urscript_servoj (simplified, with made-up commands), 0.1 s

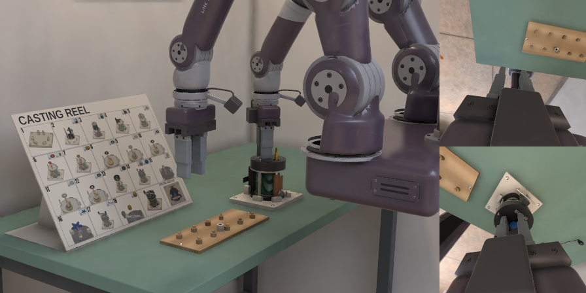R joints 8 31 27 88 0 34 -57, 472 -244 976, -1 0 -100, 75 -66 -1, 23. L joints 0 8 31 112 0 29 0, 370 190 1033, 0 0 -100, -1 -100 0, 32. Torso joints 795. Base. Camera -401 1183 1348, 57 -80 -21, -81 -58 1
right: servoj([0.1332, 0.5459, 0.4799, 1.5298, -0.0003, 0.5909, -0.9867])
right: rq_move(194)
left: servoj([0.0008, 0.1312, 0.5482, 1.9596, -0.0066, 0.5048, -0.0015])
left: rq_move(169)
set_torso([0.795])
set_base([0.000, 0.000, 0.0000])

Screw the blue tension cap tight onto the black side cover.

right: servoj([0.1280, 0.5369, 0.4854, 1.5399, -0.0039, 0.5850, -1.2816])
set_base([0.000, 0.000, 0.0001])
